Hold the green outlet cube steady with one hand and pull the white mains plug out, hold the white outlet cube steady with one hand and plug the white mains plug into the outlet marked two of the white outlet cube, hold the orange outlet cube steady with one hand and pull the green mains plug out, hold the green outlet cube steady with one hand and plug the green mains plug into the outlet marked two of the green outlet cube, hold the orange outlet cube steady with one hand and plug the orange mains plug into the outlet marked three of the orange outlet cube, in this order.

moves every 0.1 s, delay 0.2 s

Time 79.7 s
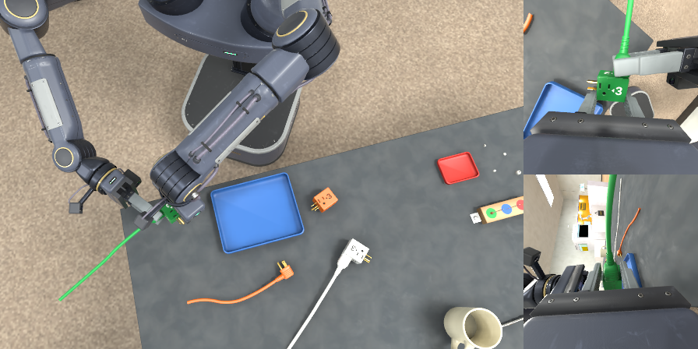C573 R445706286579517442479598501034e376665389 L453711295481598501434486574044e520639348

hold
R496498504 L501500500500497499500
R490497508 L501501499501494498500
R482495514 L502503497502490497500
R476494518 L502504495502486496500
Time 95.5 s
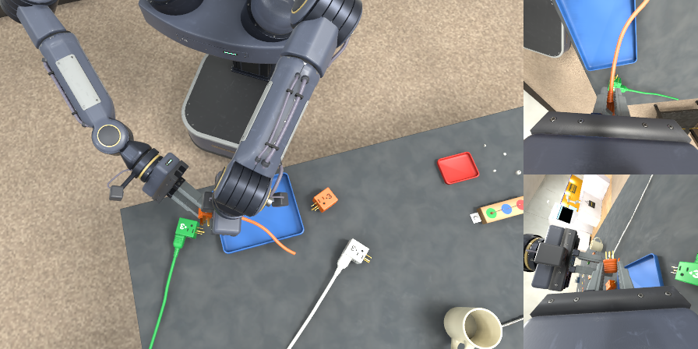C573 R472692287575531442450584479023e391648386 L477696287473596503494502400012e527628355

L501495501
L503488501
L510477502499499500526
L520469504498497502500
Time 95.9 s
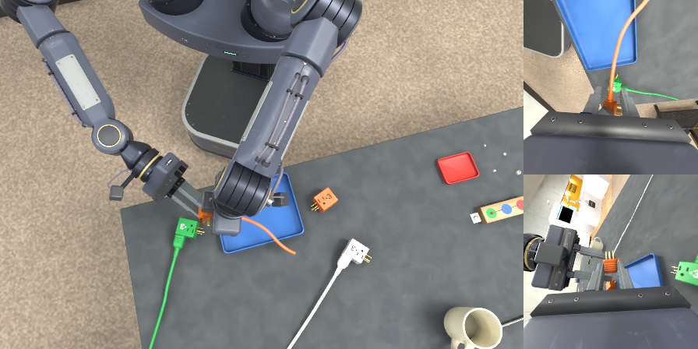C573 R472692287575531442450584479023e391648386 L477696287473596503494502400034e527628355

L532477508497493504500
L541499513497489506500e538482524
R501499501501501499500 L546517516496487507500e543484528
R503498502503501498500 L547523517495486508500
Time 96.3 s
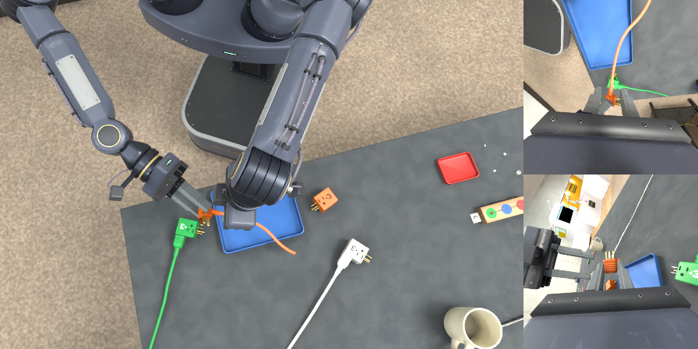C573 R472692287575531442450584479023e391648386 L483687287471596500498500400034e533622361

R507498503507502496500 L547523517496486509500
R512497505511503493500 L545522516496487509500
R515497506515504491500 L546523516496487510500
R516497506516505491500 L546522516497487510500
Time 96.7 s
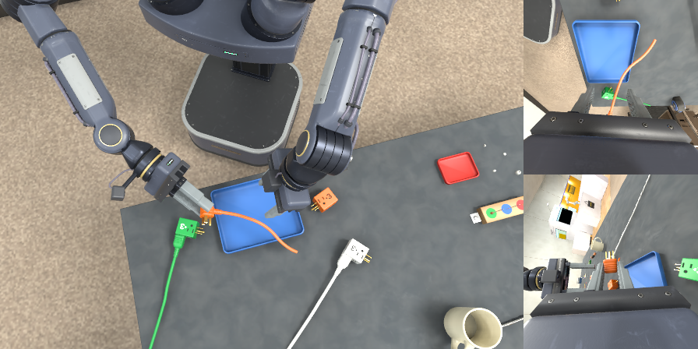C573 R473692287575531442451585482023e392647385 L502694293462592488517495402060e550615373

R517496506516505491500 L546522516497487510500
R517496506517505491500 L546522516497488510500
R516496506517505491500 L545522516497489511500
R516496506516505491500 L544523516498489511500
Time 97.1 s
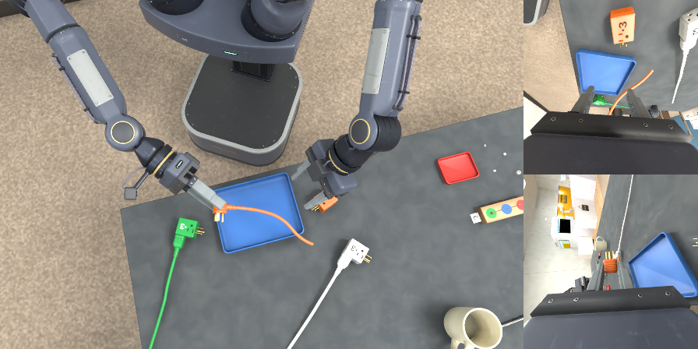C573 R480691289576534445464593507023e398642385 L524705300451583474539494408060e561615382

R515496506516505491500 L537523513498490510500
R515496506516505491500 L528524509498492508500
R516496506516505492500 L517521506499495505500e520519501
R516497506517506492500 L506515502
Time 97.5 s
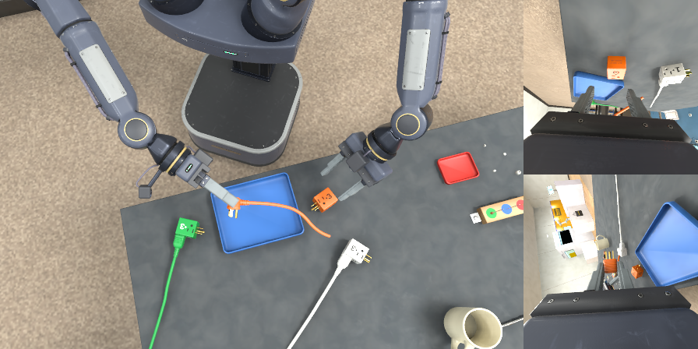C573 R487690291577537448478592533023e405638385 L543714306444574463553498416060e572620387

R516496507517506492500 L500507501500499501500
R516496507517506492500 L498503500
R516496506516506492500
R517496506517507492500
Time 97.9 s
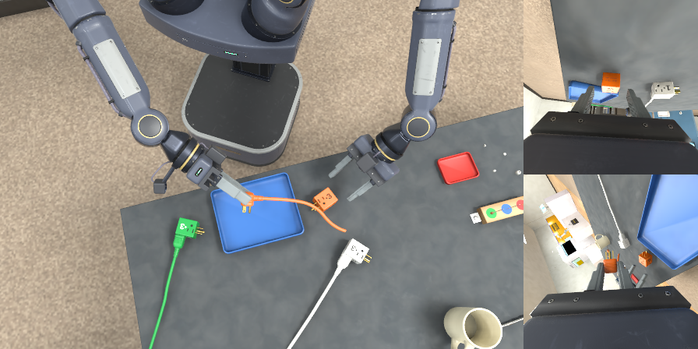C573 R494689293577540451492583555023e413634385 L547721307442571460557501418060e578625387

R516497506517507492500
R517496507517507492500
R516497507516506493500
R516497506516506493500
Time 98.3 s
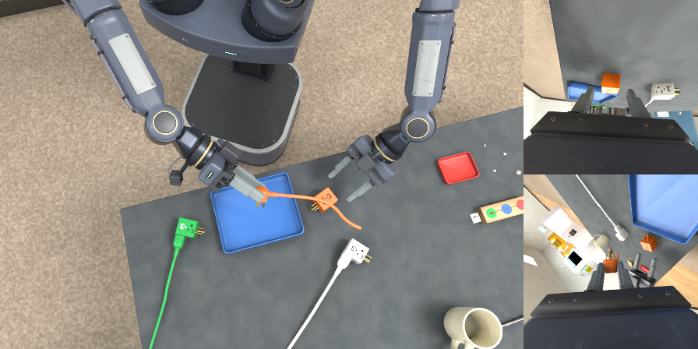C573 R501687295578543454507567574023e421631386 L547722307442571460558501418060e578626387

R516496506517507493500
R516496507517507493500
R516496507517508493500
R516497506517508493500
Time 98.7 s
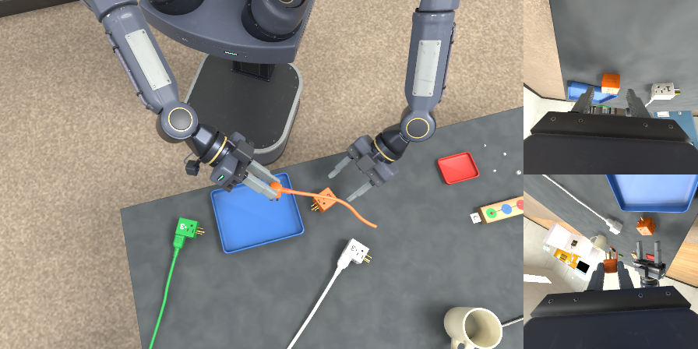C573 R508687297578546457521546586023e429629387 L547722306442571460558501418060e578626387

R517497506517507494500
R516496506517507494500
R516496507517508494500
R516496506516508494500
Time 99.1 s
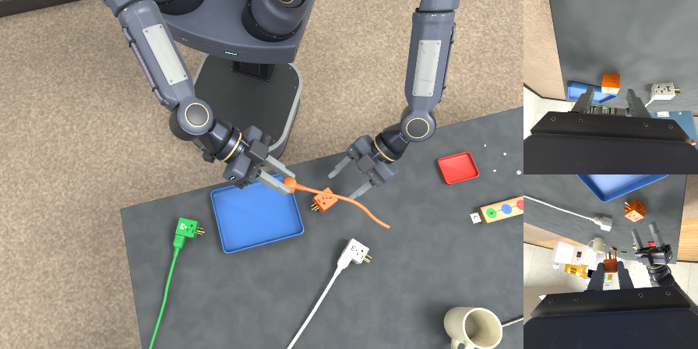C573 R515686299578548460534521592023e437629388 L547722307442571460558501418060e578625387

R516497507517508494500
R515496506516508494500
R514496506514507495500
R512497505512506496500
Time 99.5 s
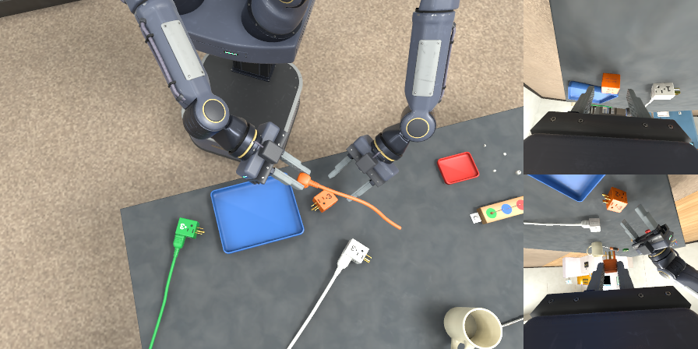C573 R523684301578551464545494589023e444629389 L547722307442571460558501418060e578625387

R508498504509505497500
R505498503506503498500
R502498502504502499500
hold
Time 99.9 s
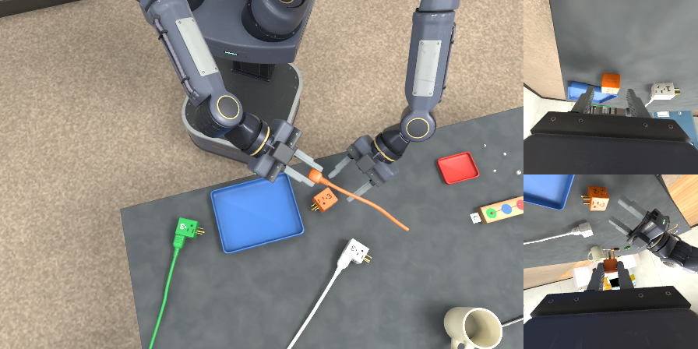C573 R528684303578552466552476582023e449629390 L547722306442571460558501418060e578625387

hold
hold
R500499502
L497501500
L494505498
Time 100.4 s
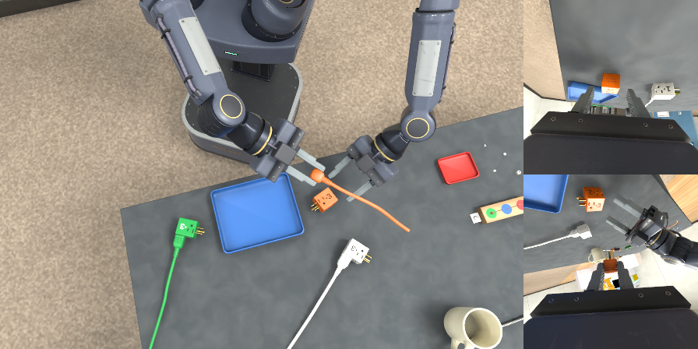C573 R529684303578553466553473580023e450630390 L547722307442571460558501418060e578625387

L490511495499501500500
L486515492
L485516491
L487513492
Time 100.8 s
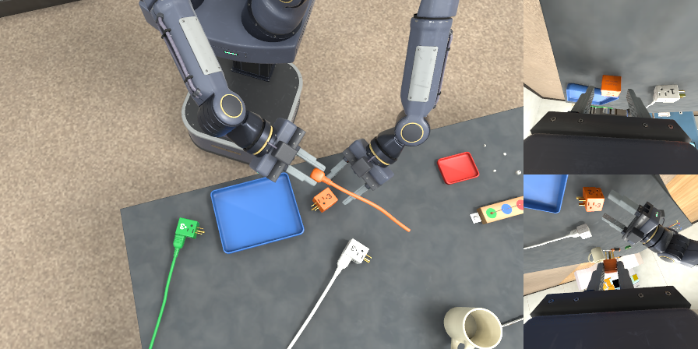C573 R529684303578553466553473580023e450630391 L544725305442571460557500418060e578627385

L491510495
L494506497
L496503499
hold
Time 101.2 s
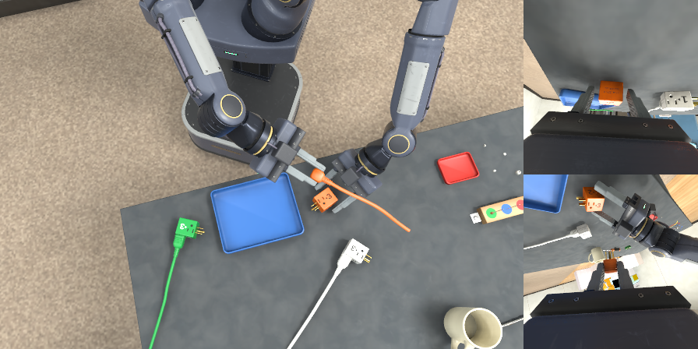C573 R529684303578553466553473580023e450630391 L540731302442571460557500418060e579632380

hold
L499498501499500500460
L499499501499500500460
L500499501500500500460
hold
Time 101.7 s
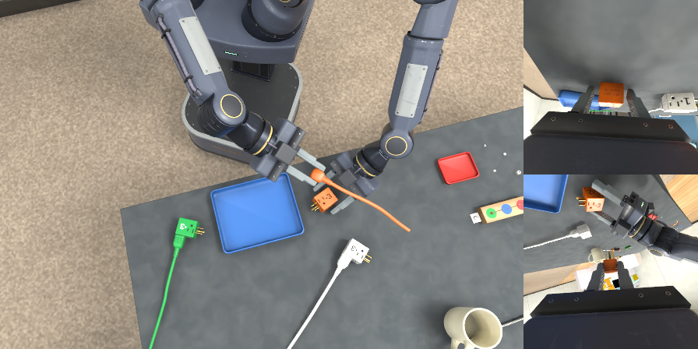C573 R529684303578553466553473580023e450630391 L539731301442570459557500418060e579633379

L500499501500500499460
L499499501500500500490
L499499501500500500490
L499499501500500500490
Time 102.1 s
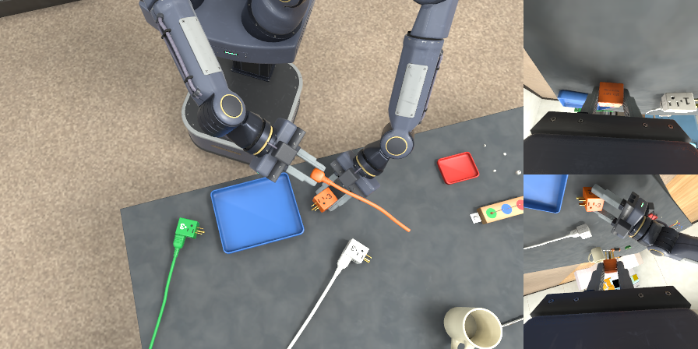C573 R529684303578553466553473580023e450630391 L539732301442571459557500418040e579633379

hold
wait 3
L500492502
L500484502
L500471502500499499500
